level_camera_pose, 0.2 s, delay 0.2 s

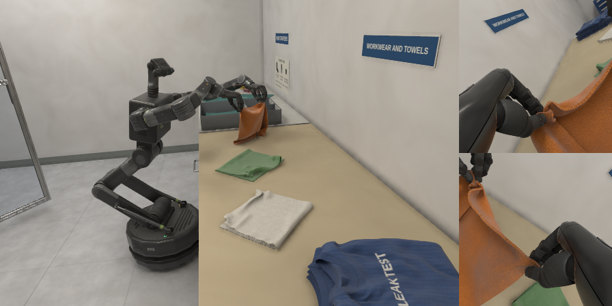R 30 425 1714, 33 94 -1, 94 -33 -3, 0, tips 15 36 125, 20 52 126, 4 51 127, -13 47 122, -28 49 110. L 170 427 1893, 30 83 -47, -44 56 70, 2, tips 15 -36 125, 18 -53 126, 4 -53 127, -12 -47 122, -28 -49 109. Base. Camera 1458, -2 37 93, 100 6 0
R507606678533594499594467497000t500500500i500500500m500500500r500500500l500500500 L543607723530583453456556570002t500500500i500500500m500500500r500500500l500500500 B500500500

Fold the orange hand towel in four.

R519617674529596500596471500000t502523491i500488495m501491496r500501500 L554618718535581452453559566000t502476491i502516494m500508496r499500500l500499500
